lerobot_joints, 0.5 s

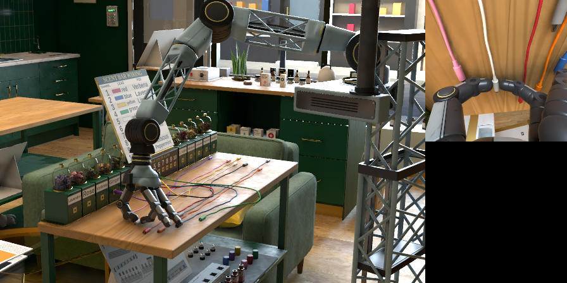R joints -35 76 37 83 -49 32 -104, 415 676 885, -12 17 -98, -97 -21 8, 11, tips 0 -18 157, 30 124 157, 0 16 160, -30 125 157. Torso joints 753. Base. Camera -1015 1937 1569, 65 -73 -22, -74 -67 2
{"j1.pos": -34.8, "j2.pos": 75.7, "j3.pos": 36.6, "j4.pos": 83.0, "j5.pos": -48.5, "j6.pos": 32.1, "j7.pos": -103.5, "grip.pos": 7, "thumb_x.pos": 0.0, "thumb_y.pos": -18.2, "thumb_z.pos": 157.1, "index_x.pos": 30.3, "index_y.pos": 124.0, "index_z.pos": 157.4, "middle_x.pos": 0.0, "middle_y.pos": 15.7, "middle_z.pos": 159.6, "ring_x.pos": -30.3, "ring_y.pos": 124.8, "ring_z.pos": 156.9, "t1.pos": 752.7, "forward.pos": 0.0, "left.pos": 0.0, "turn_left.pos": 0.0}

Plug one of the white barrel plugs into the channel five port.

{"j1.pos": -35.3, "j2.pos": 75.0, "j3.pos": 35.2, "j4.pos": 84.2, "j5.pos": -49.6, "j6.pos": 30.0, "j7.pos": -102.0, "grip.pos": 0, "thumb_x.pos": 0.0, "thumb_y.pos": -14.6, "thumb_z.pos": 156.3, "index_x.pos": 30.3, "index_y.pos": 123.0, "index_z.pos": 158.6, "middle_x.pos": 0.0, "middle_y.pos": 8.8, "middle_z.pos": 157.6, "ring_x.pos": -30.3, "ring_y.pos": 122.8, "ring_z.pos": 157.9, "t1.pos": 752.2, "forward.pos": 0.1, "left.pos": 0.0, "turn_left.pos": 0.0}
